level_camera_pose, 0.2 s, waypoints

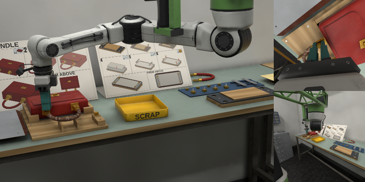R -351 502 1545, 0 100 0, -2 0 100, 14. Base. Camera 563, -1 28 96, 100 4 0
R412626636500600500498500600014 B500500500

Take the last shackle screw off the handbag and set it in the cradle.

R412625636500600500469500595000
